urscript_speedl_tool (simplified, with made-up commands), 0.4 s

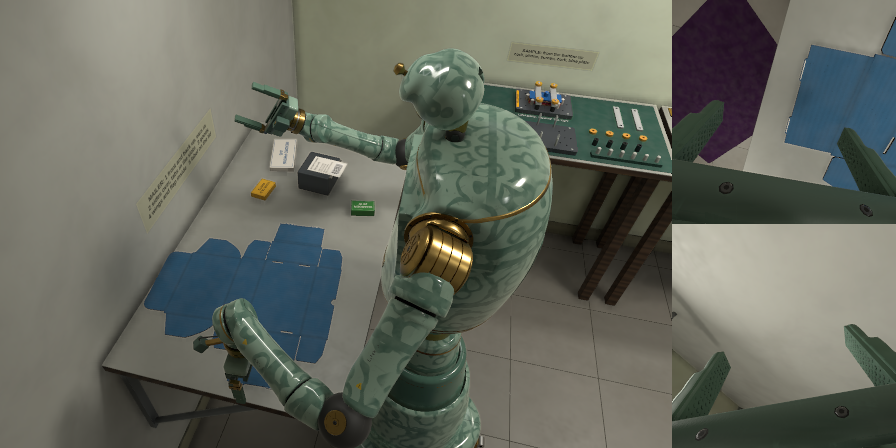R -226 722 1154, -87 -47 -15, -49 87 10, 110. L -192 1058 568, 1 100 -1, 17 1 99, 110. Base. Camera 1145, 0 71 70, 100 -1 0

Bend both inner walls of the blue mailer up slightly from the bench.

right: speedl(in_tool([-0.090, 0.397, -0.232, -1.45, -0.81, 0.02]), a=5)
right: rq_move(0)
left: speedl(in_tool([0.000, 0.000, 0.000, 0.00, 0.00, 0.00]), a=5)
left: rq_move(0)
set_base([0.000, 0.000, 0.000])
